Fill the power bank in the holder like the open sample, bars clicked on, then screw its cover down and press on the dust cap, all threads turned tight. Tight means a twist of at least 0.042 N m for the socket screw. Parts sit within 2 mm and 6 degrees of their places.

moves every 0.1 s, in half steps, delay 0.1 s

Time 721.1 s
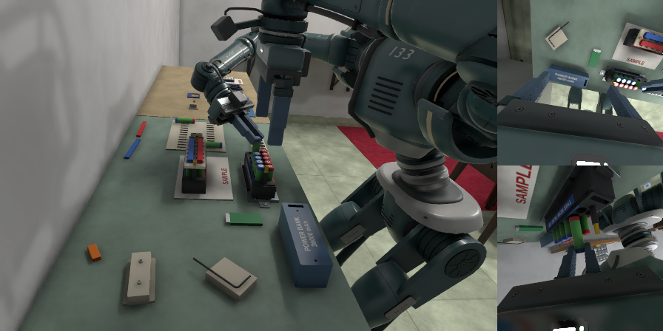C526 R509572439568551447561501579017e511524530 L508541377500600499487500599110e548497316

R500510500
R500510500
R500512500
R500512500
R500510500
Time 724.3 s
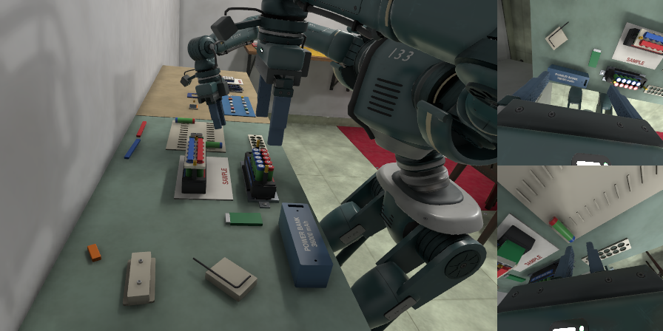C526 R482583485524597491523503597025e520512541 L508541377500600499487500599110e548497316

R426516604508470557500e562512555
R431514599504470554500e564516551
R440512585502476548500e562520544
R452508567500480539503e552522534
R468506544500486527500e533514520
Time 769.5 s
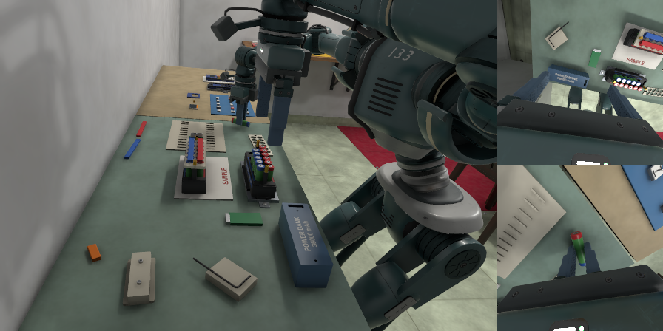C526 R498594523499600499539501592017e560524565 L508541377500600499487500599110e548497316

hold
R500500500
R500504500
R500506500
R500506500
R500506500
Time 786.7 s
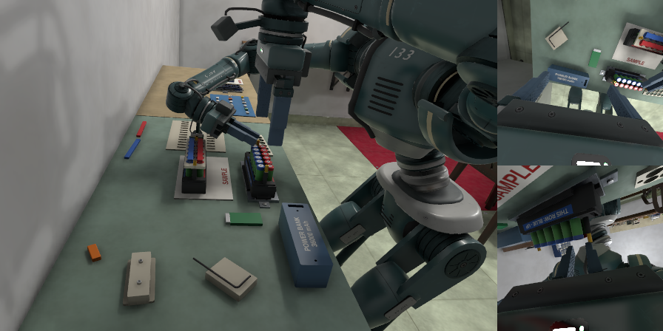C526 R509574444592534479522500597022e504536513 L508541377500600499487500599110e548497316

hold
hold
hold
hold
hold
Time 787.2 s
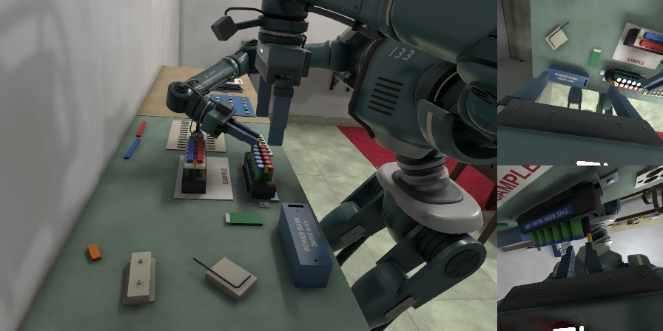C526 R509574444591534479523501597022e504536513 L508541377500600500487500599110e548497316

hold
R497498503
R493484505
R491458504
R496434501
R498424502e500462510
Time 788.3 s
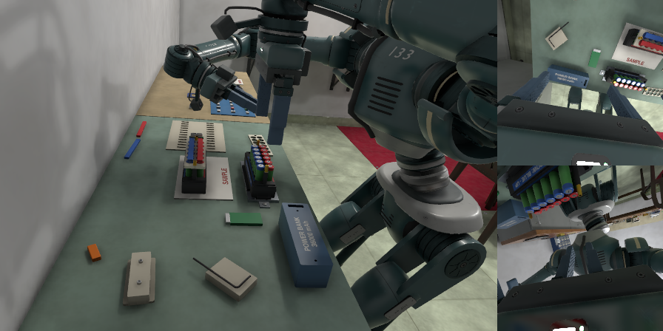C526 R508553445591535479522501597022e504526516 L508541377500600499487500599110e548497316

hold
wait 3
R498502498506500499500
R497504493512502501500
R496504489518506502500e498500491
R495506487524508501500e495502487
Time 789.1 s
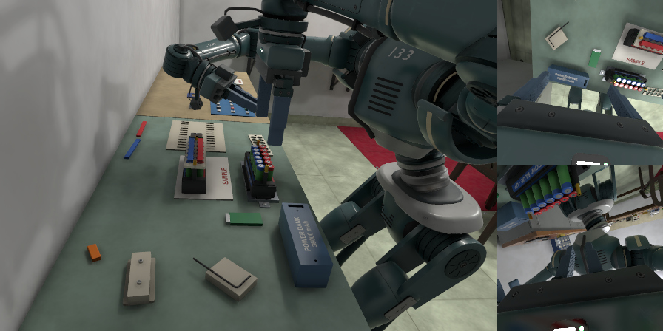C526 R507553444591536480523496597022e503525515 L508541377500600499487500599110e548497316

R493508484528508502500
R492508480534510503500e493498476 Le498506502
R491506475540514505500e492496474
R490512473544516506500e492500470 Le500494498
R488510469548518507500e491496465
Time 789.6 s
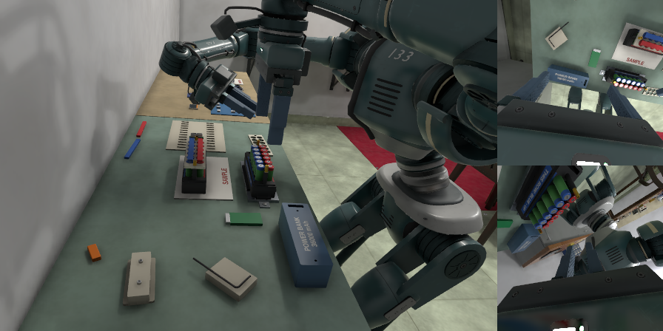C526 R506555439588544483532469589022e502525509 L508540377500600499487500599110e548498316

R489510467550522507500e492496463 Le498502500
R489512465554526508500e494496464
R488510462556530508500e495494460 Le502492500
R488510461557532511500e493494457
R488510461559534511500e495494456
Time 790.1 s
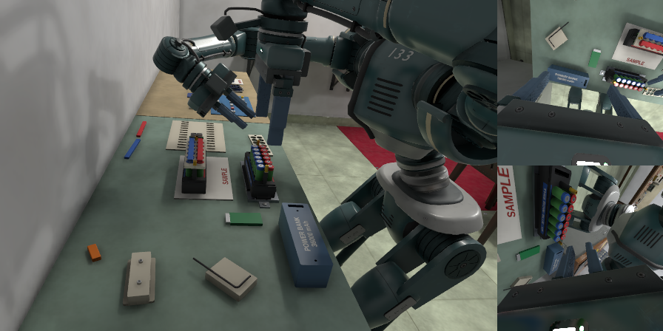C526 R502558430582556489552436556022e499524499 L508541377500600499487501599110e548497316

R489510459559538513500e496496454
R489508457557540513500e500496455
R492508455554542514500e500494453
R492506455554544516500e504490456
R493506457552548516500e503492458
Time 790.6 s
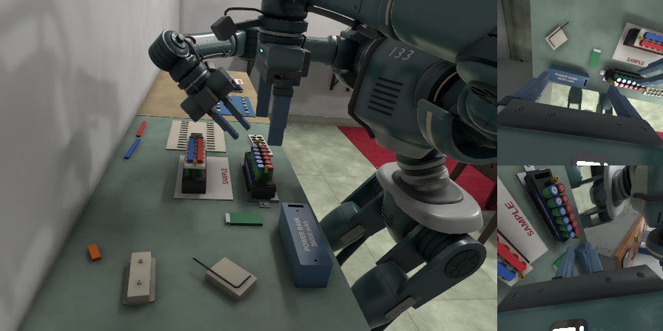C526 R499560419571570495570428495022e499522486 L508541377500600499487501599110e548497316

R493506457550548515500e507496459
R495504458546548516500e506494456
R497504458543546518500e508496457
R497504460539546517500e509494459
R498504463536546514500e510496463
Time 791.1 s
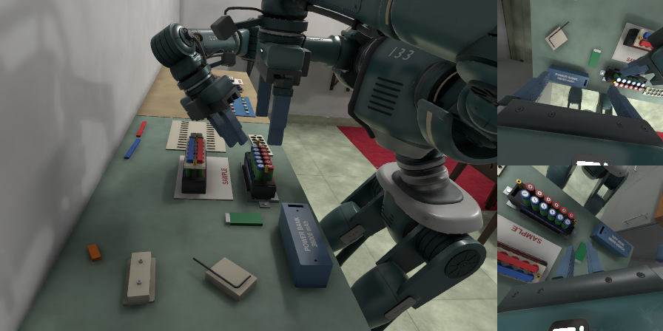C526 R498561407559581500563455437022e500521474 L508540377500600499487501599110e548496316

R500502465532544513500e510496465
R501500469528540514500e507496467
R500500471526538514500e509496469
R501502476522534511500e508496471
R501502478518530510500e509498479
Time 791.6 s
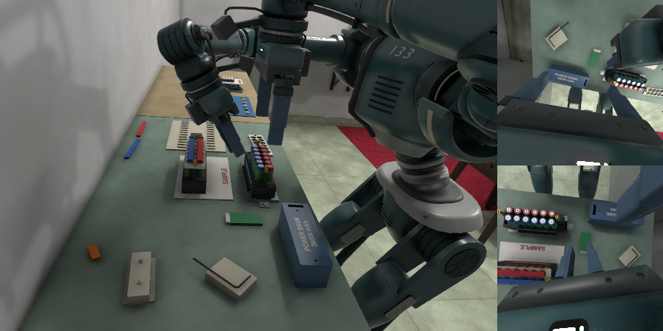C526 R498562398548587503535484408022e503520464 L508540377500600499487501599110e548496316

R500500482514526509500e506496481
R501500486511520507500e505498485
R501500488509514506500e507500489
R502500492505510503500
R501500496
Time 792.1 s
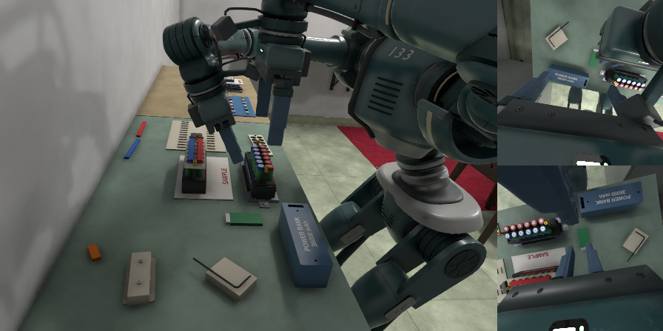C526 R498562393543590505514499401022e505519459 L508541377500600499487500599110e549497316

R500500500500502500500
R500500500
hold
hold
R500512500500500500503 L509498496
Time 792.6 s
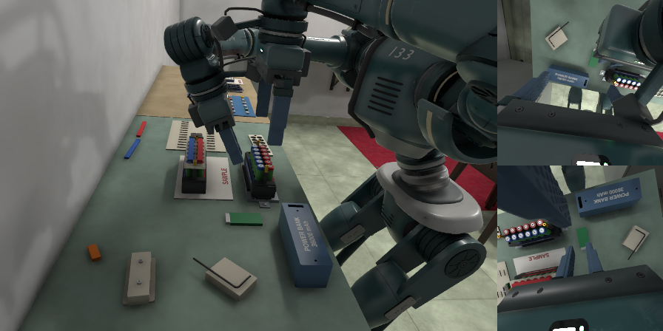C526 R498562393542591505512500401022e505519459 L508541377500600499487500599110e549497316

R500530500500500500513 L523496491
R500558498 L543494483
R500582498500498502511 L561492475
R503592497 L570490470
R503590497500500502504 L568490472
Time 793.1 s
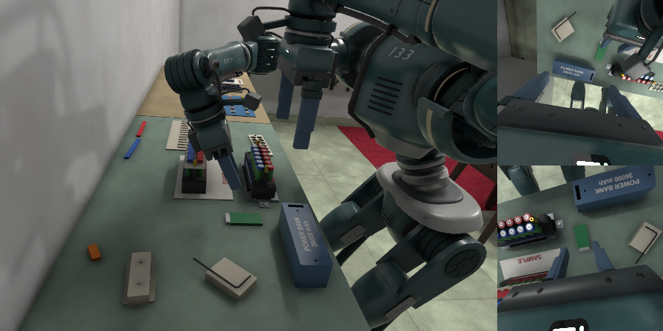C526 R498576392542591505512500401045e505525459 L519539373499600500487500599110e555498311

R500566498 L551492481
R500540500 L531496488
R500518500 L513498495
hold
hold
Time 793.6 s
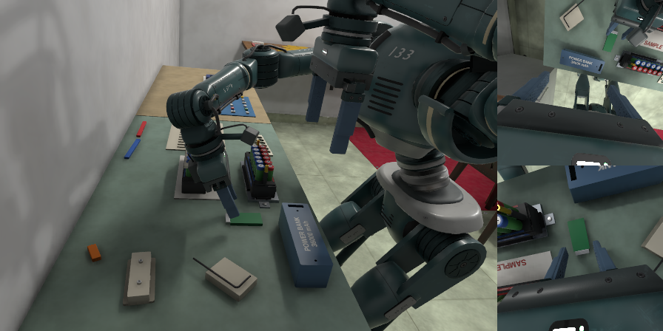C526 R498589392541591505512500401048e506533458 L529538369499600500487500599110e564500306

hold
hold
R500514500
R500528500
R500532500
R500528500
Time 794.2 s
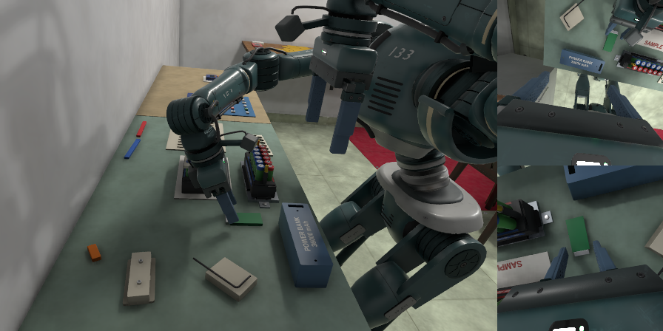C526 R498593392541591505512500401048e506534458 L529538369500600500487500599110e564500306

R500516500
hold
R500500500
R500500500500498500481
hold
hold
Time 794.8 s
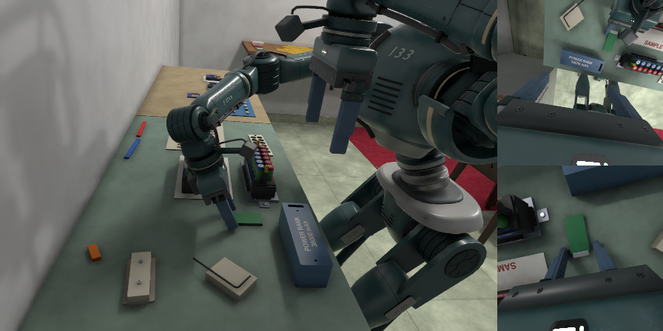C526 R498596392541591505513500401044e507536457 L529538369500600500487500599110e564500306

hold
hold
R500500500500500500492
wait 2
R500486500
R500470502
R499446504500498502500
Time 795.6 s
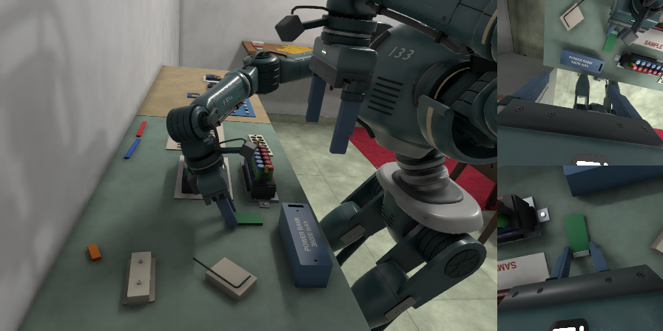C526 R498595392541591505513500401035e507536457 L528538369500600500487500599110e564500306

R500424508499496506500
R502408521495486513500
R502402539491476523500
R502418558487464532500
R503438568483456539500
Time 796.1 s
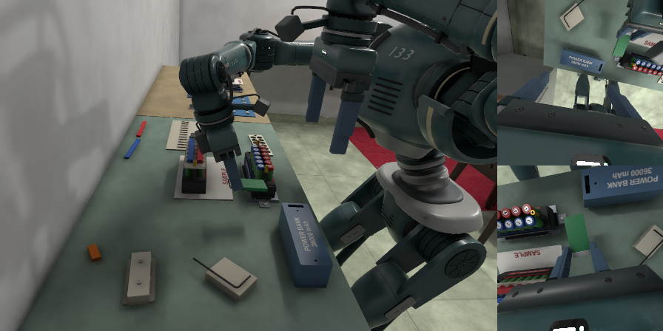C526 R498574397530595505523498403035e502523467 L528538369500600500487500599110e564500306

R503452577477450546500
R505462581473444549500
R508468582465442546500
R512466583460440542500
R517466582454440539500
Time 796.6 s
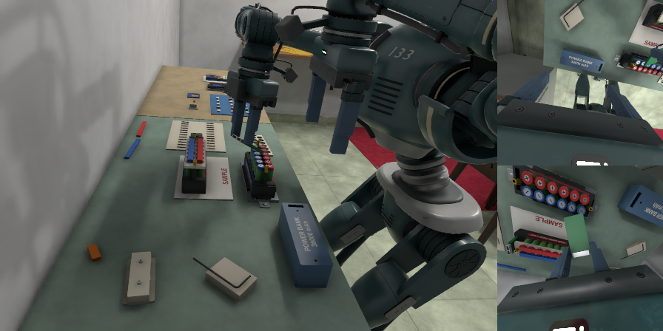C526 R499561417489598485567496426035e500513501 L529538369500600500487500599110e564500306

R520464578450442532500e580562684
R521464572450444524500e603588664
R520468568453448518500e620578641
R519472564454452514500e630546617
R518486559457458509500e622522587
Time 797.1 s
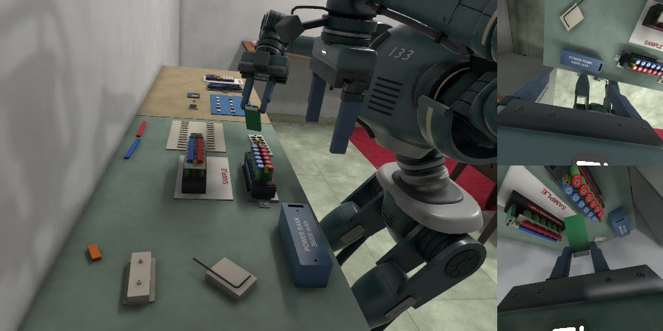C526 R504551438484575436596496472035e523529545 L528538369500600500487500599110e564500306

R516502555460462505500e605518560
R514518548464466506500e584518539
R512542538472472506500e556514523
R512562527479478503500e534512512
R509572516487486503500e518518504
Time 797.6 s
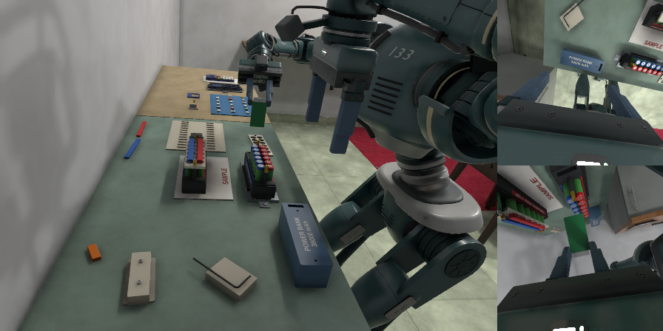C526 R508554452506547412600499506035e549534561 L529538369500600500487500599110e564500306

R504568509
R502552502
R502532500500498500500
R500516500
R500504500
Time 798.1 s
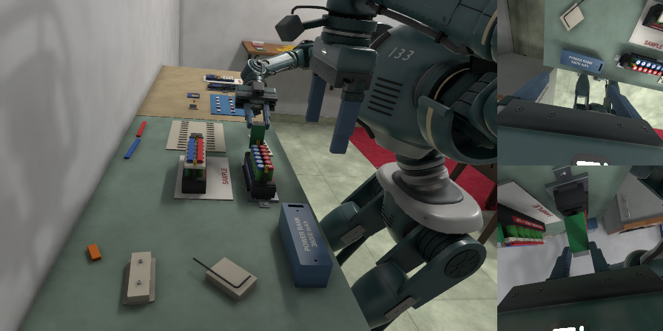C526 R509569454511542410599501512035e552538561 L529538369500600500487500599110e564500306

hold
hold
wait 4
R500504498
R500508498
R500510498500502500500
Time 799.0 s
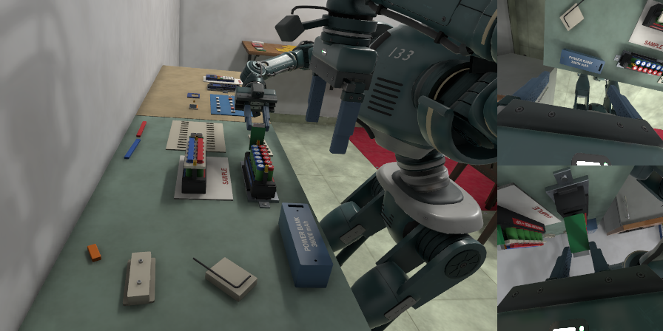C526 R509570454511542410599501513035e551538561 L529538369500600500487500599110e564500306

R500510498
R502510498
R502510500
R500510500
R500510500
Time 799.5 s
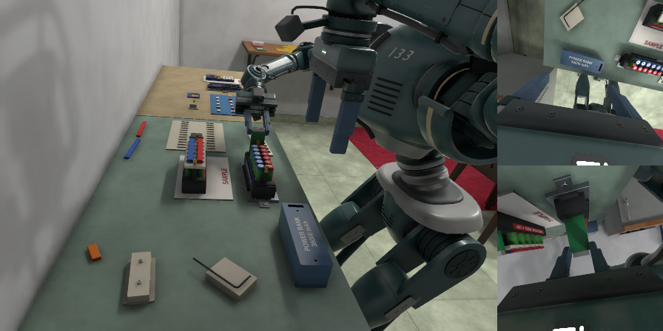C526 R509572454510542410599501512035e552539561 L529538369500600500487500599110e564500306

R500510500
R500512500
R500512500
R500510500
R500510500
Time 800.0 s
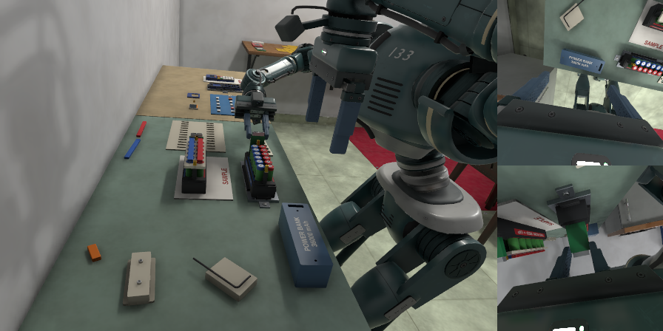C526 R509575454510542410599501512035e551540561 L529538369500600500487500599110e564500306

R500510500
R500510500
R500510500
R500510500
hold
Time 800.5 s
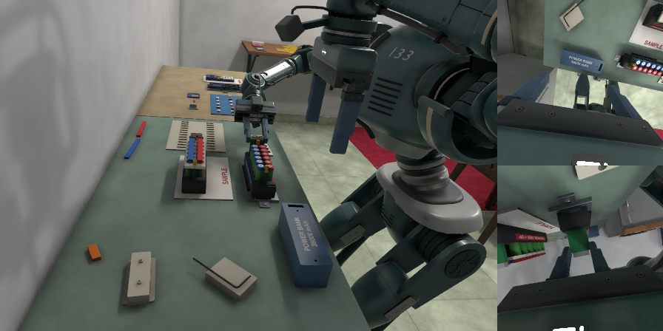C526 R509578454510542410599501512035e551541560 L529538369500600500487500599110e564500306

R500502500
R500502500500500500510
R500502500500500500508
hold
hold
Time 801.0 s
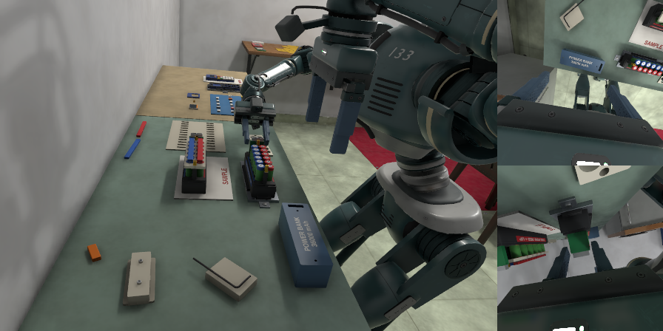C526 R509579454510542410599501512043e551542560 L529538369500600500487500599110e564500306

hold
hold
hold
hold
R499490506
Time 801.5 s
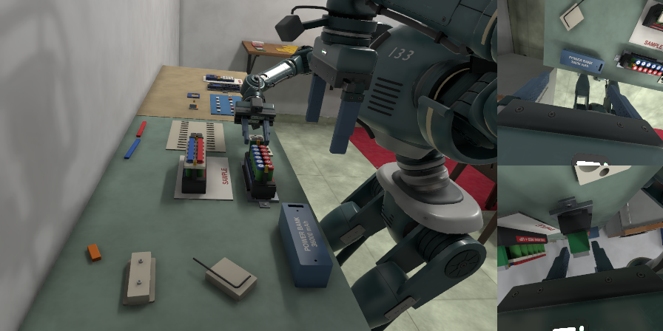C526 R509579454510542410599501512043e551542560 L529538369500600500487500599110e564500306

R500478510
R499472512504500501500
R501476515508498502503
R505494526520498502500
R507516541532498505506
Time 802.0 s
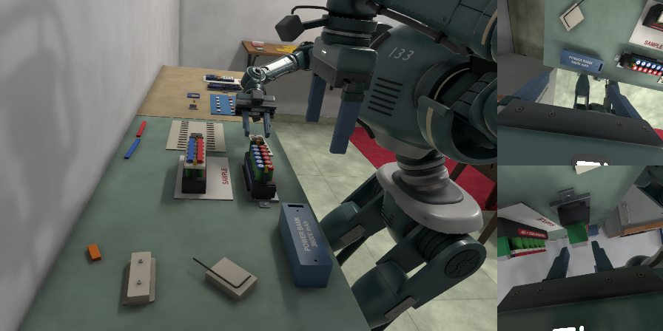C526 R509574456510544411599501512044e553538561 L529538369500600500487500599110e564500306

R511532560548496507500
R514542577562494508504
R513546587567494511500
R511546590567494511503
R509538580561494510500
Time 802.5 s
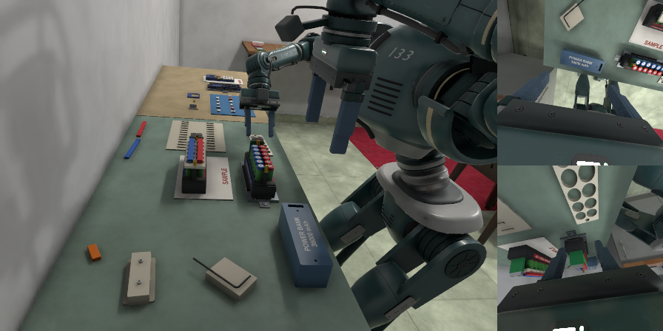C526 R512583473509580441599502517054e556531563 L529538369500600500487500599110e564500306

R507528563549496509500
R505520544533496507500
R505512526520498504500
R504506511
hold
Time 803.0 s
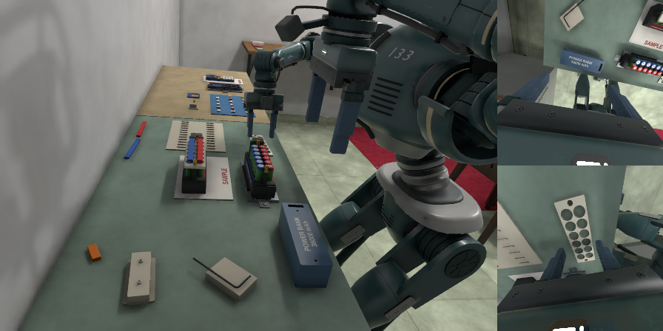C526 R514590489503597478598502520057e555531563 L529538369500600500487500599110e564500306

hold
hold
hold
R500514500502500498500
R500526500
R500530500500498498500
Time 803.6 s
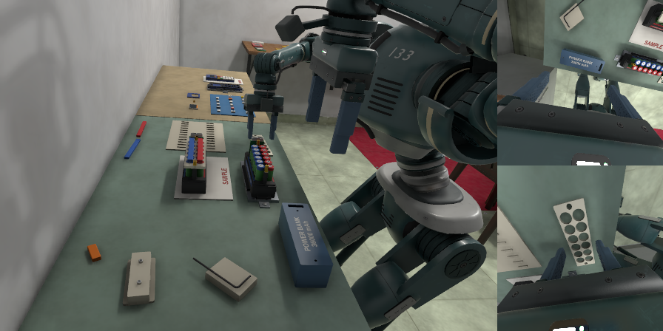C526 R514592489504598479598501520057e555532563 L529538369500600500487500599110e564500306

R500528500
R500516500500500500500
R500506500
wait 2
R500500500500500500482
hold
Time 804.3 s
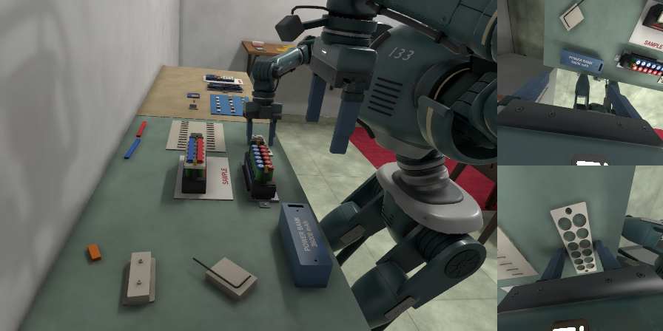C526 R514597489504598479598500521057e554534563 L529538369500600500487500599110e564500306

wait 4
R500500500500500500491
hold
hold
R500488500
R500474500
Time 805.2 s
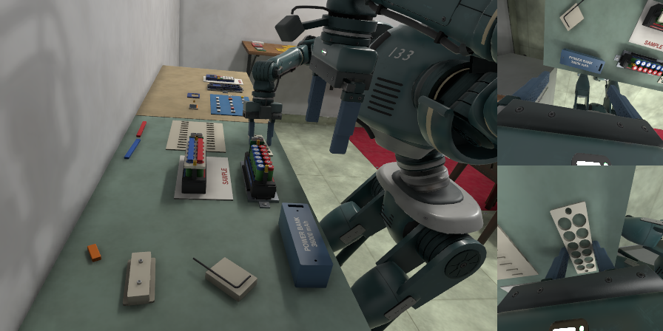C526 R514597489504598479598500521045e554534563 L529538369500600500487500599110e564500306

R499452496
R498434489
R499420475
R499416457500502500500e451510481
R497426430500504500500e413526456
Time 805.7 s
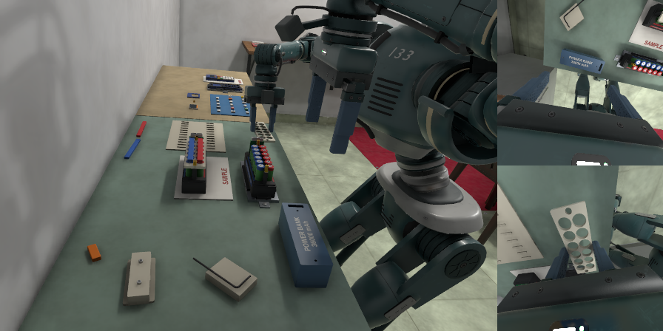C526 R514583487504598479598500521045e552532562 L529538369500600500487500599110e564500306

R495442405500504498500e385538436
R494466390500504500500e377544409
R495482384500504500500e386534397
R495490382500506500500
R495492384
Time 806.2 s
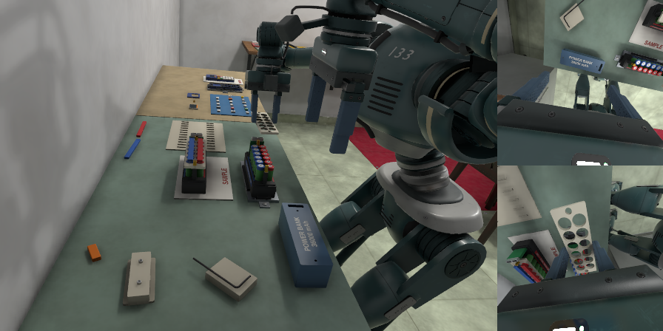C526 R513569461504598480599500517045e523541542 L528538369500600499487500599110e564500306

R497494393498504502500e432484399
R498496405498504502500e449476415
R497506430e469490436
R498520454498502500500e486508460
R498526479
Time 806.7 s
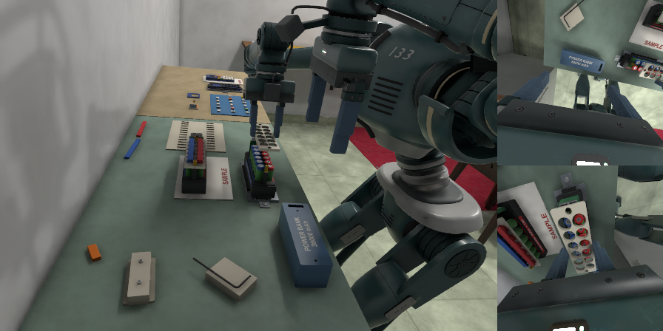C526 R512568435502598480599500514045e506540517 L529538369500600500487500599110e564500306

R501524494
R500514500
hold
hold
hold
hold
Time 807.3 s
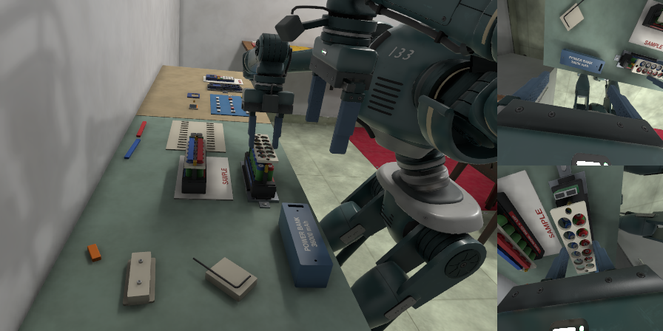C526 R512573432503598479599500513045e506542515 L529538369500600500487500599110e564500306

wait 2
R500502502
R500506502
R502508500
R502510500
R500510500
R500510500
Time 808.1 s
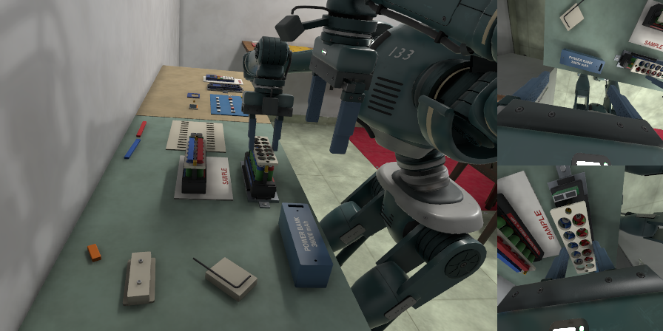C526 R512575432502598479599500513045e506543516 L529538369500600500487500599110e564500306

R500510500
R500512502
R500512502
R500510500
R500510500
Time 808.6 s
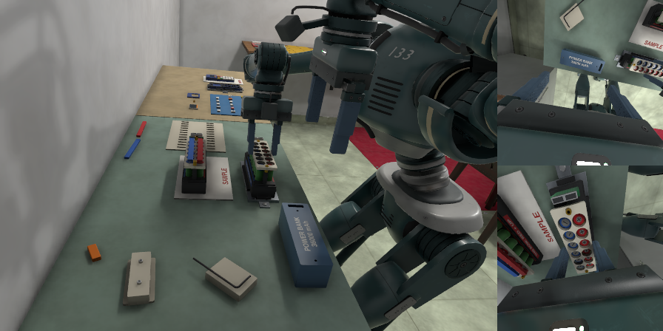C526 R512578432502598479599500513045e507545516 L529538369500600500487500599110e564500306

R500510500
R500506500
hold
R500502500500500500510
R500502500500500500509
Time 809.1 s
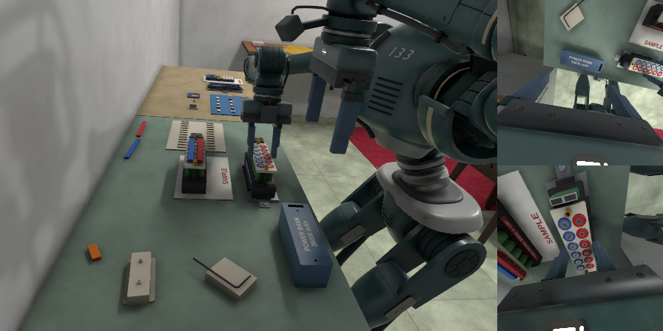C526 R512579432503598479599500513045e508546517 L529538369500600500487500599110e564500306

hold
hold
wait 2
R500484500
R500468502500502500500
R497450505500506500500
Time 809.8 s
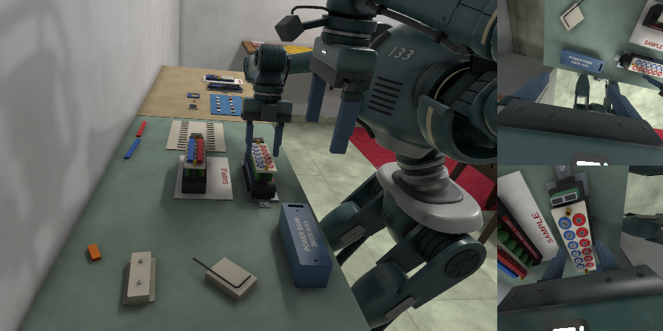C526 R512577432502598479599500513054e507545516 L528538369500600500487500599110e564500306

R493442511502514498497
R484450525502532498500
R475470539503548497496
R465496556503566495500
R455516566503580495496
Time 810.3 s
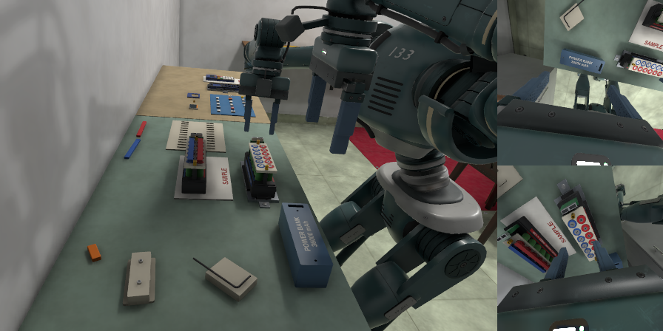C526 R508566439499598481599498484048e507538520 L529538369500600500487500599110e564500306

R448526570504586493500
R443528571504588493496
R435528570502590492500
R430528566501588494496
R424526567499588494500
